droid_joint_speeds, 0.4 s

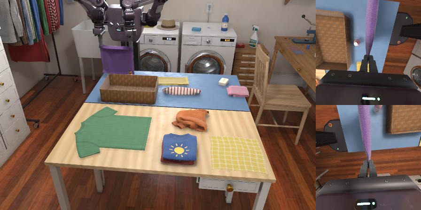R joints 140 20 -122 98 -72 44 71, 477 -96 267, 1 0 -100, 100 0 1, 4. L joints 142 23 -125 99 -72 44 69, 477 121 264, 0 1 -100, -100 -1 0, 4. Torso joints 663. Base. Camera 2287 490 870, -85 -8 -51, -10 100 0

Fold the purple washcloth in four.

[-0.09, -0.17, 0.00, -0.21, 0.02, 0.04, -0.04, 0.96, -0.01, 0.07, -0.09, -0.06, 0.00, -0.04, -0.15, 0.96, 0.000, 0.000, 0.000, 0.000]
